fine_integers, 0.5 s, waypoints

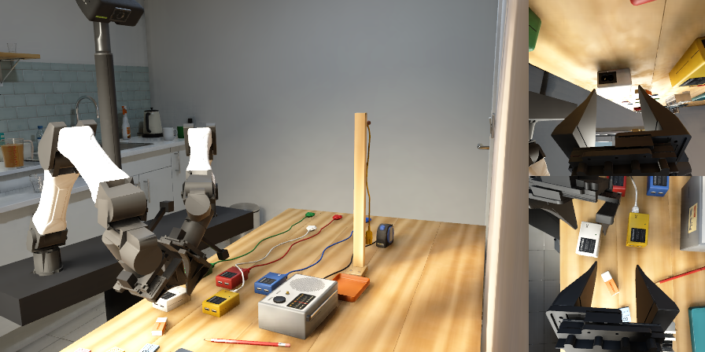R 449 -247 108, -5 55 -84, 100 6 -2, 62. L 377 -158 35, -3 -66 -75, 100 -4 0, 68. Camera 1178 -930 503, -57 80 -18, 82 57 -2
44889,-24659,10824,-18241,-19348,-5287,6244,37716,-15817,3511,18460,17712,-6937,6799

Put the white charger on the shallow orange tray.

42925,-27508,11595,-18226,-19386,-5112,6244,37667,-15771,2964,18471,17726,-6937,6800
